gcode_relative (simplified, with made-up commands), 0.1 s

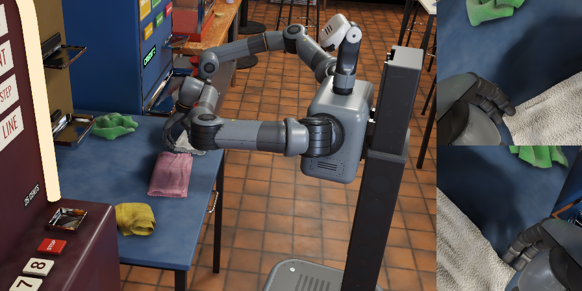R 610 -228 794, -33 -7 -94, 92 21 -34, 47, tips 17 15 124, 26 78 125, 6 78 124, -15 77 121. L 585 -6 796, -32 -7 -94, -92 -23 33, 49, tips 17 -14 123, 27 -80 124, 6 -80 124, -15 -78 121. Base. Camera -99 1521 1705, 29 -83 -48, -94 -35 3

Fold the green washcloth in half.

T1 G91 G1 X0.2 Y-0.2 Z0.8 A0.0 B0.0 C0.0 S46.7
T2 G91 G1 X0.2 Y0.1 Z0.8 A0.0 B0.0 C0.0 S46.4
